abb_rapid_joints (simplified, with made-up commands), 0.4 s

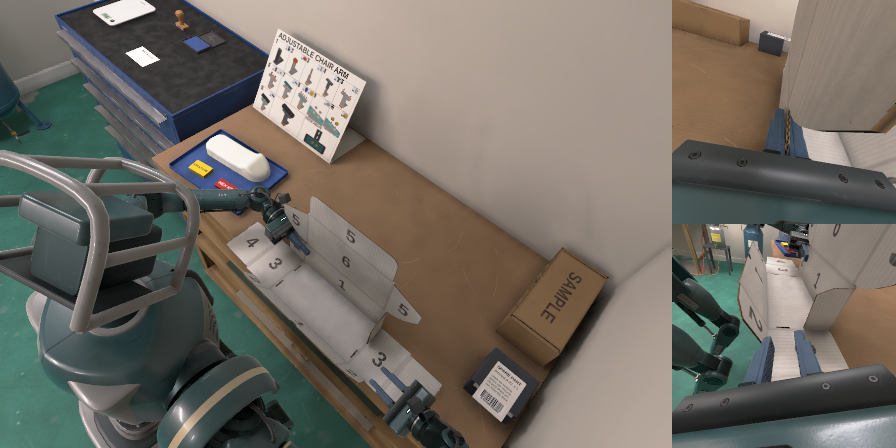R joints 56 83 -96 90 -10 65 -148, 358 -323 860, 14 93 -33, 93 -2 36, 27. L joints 41 38 -58 82 -45 54 -89, 474 48 872, 0 -98 -21, -100 -1 3, 2. Torso joints 376. Base. Camera 43 -411 1845, 46 38 -80, 70 -71 5
T_ROB_R: MoveAbsJ [56.3,83.1,-95.7,90.2,-9.6,64.6,-147.5], v10, fine, tool0;
T_ROB_R: g_MoveTo 27.4;
T_ROB_L: MoveAbsJ [40.7,38.5,-57.8,82.0,-45.0,54.2,-89.4], v10, fine, tool0;
T_ROB_L: g_MoveTo 2.4;
Set_torso [376.0];
Set_base [0.0,0.0,0.0];

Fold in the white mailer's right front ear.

T_ROB_R: MoveAbsJ [47.9,88.4,-98.8,95.9,-5.1,63.8,-166.9], v200, fine, tool0;
T_ROB_R: g_MoveTo 36.4;
T_ROB_L: MoveAbsJ [40.9,38.3,-58.1,81.7,-45.4,54.4,-89.5], v10, fine, tool0;
T_ROB_L: g_MoveTo 0.0;
